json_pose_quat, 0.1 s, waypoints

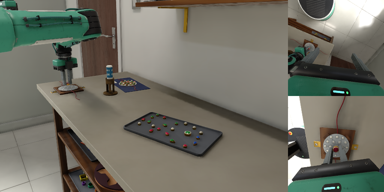R 572 157 841, 0 0 -100, 100 2 0, 21. L 427 391 1112, 0 0 -100, 0 100 0, 110. Base. Camera -57 -948 1174, 70 64 -32, 67 -74 0
{"right": {"position": [0.572, 0.157, 0.841], "rotation": [0.002, 0.701, 0.713, 0.000], "gripper": 0.021}, "left": {"position": [0.427, 0.391, 1.112], "rotation": [0.001, 0.001, -1.000, 0.001], "gripper": 0.110}, "base": [0.000, 0.000, 0.000]}

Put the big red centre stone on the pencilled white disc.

{"right": {"position": [0.573, 0.156, 0.828], "gripper": 0.018}, "left": {"position": [0.427, 0.392, 1.111], "rotation": [0.000, 0.001, -1.000, 0.000]}, "base": [0.000, 0.000, 0.001]}
